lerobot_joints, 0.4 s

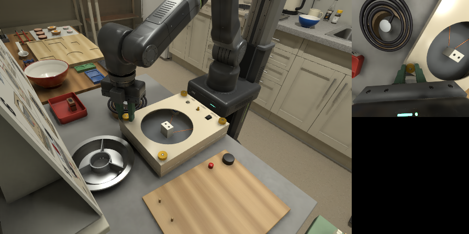R joints -13 42 72 0 66 160, 621 65 932, 0 0 -100, -55 83 0, 23. Torso joints 415. Base. Camera 842 507 1345, -53 -55 -65, -76 65 8
{"j1.pos": -13.3, "j2.pos": 42.0, "j3.pos": 72.0, "j4.pos": -0.1, "j5.pos": 65.8, "j6.pos": 159.9, "grip.pos": 21, "t1.pos": 414.6, "forward.pos": 0.0, "left.pos": 0.0, "turn_left.pos": 0.0}

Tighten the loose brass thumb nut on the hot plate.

{"j1.pos": -13.3, "j2.pos": 42.1, "j3.pos": 71.8, "j4.pos": -0.1, "j5.pos": 66.2, "j6.pos": 161.1, "grip.pos": 35, "t1.pos": 414.7, "forward.pos": 0.0, "left.pos": 0.0, "turn_left.pos": 0.0}
